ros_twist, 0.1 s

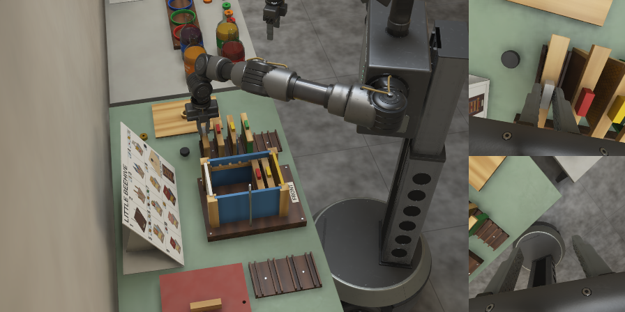R 449 -283 1089, 0 0 -100, -18 -98 0, 70. L 653 55 880, 0 0 -100, -94 -34 0, 17. Base. Camera 247 1534 2382, 14 -67 -73, -99 -17 -3

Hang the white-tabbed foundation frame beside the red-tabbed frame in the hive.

right_twist: {linear: {x: 0.000, y: 0.000, z: 0.000}, angular: {x: 0.00, y: 0.00, z: 0.00}}
right_gripper: {position: 0.070}
left_twist: {linear: {x: 0.000, y: 0.000, z: 0.000}, angular: {x: 0.00, y: 0.00, z: 0.00}}
left_gripper: {position: 0.000}
cmd_vel: {linear: {x: 0.000, y: 0.000}, angular: {z: 0.00}}
